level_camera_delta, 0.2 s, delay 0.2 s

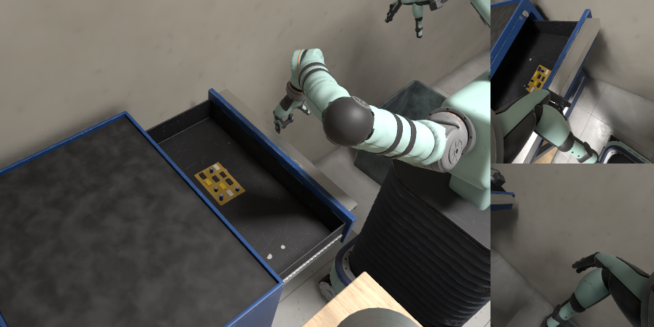R 472 697 1069, 5 100 -5, -64 7 76, 81, tips 13 -10 103, 18 89 104, 3 90 105. L 190 893 886, 44 88 19, 81 -48 35, 58, tips 13 9 104, 12 -87 104, 5 -36 62. Camera 1824, 5 77 63, 100 -7 0

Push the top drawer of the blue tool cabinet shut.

R500500500500500500500 L450507458493496514501i500499500m500500500
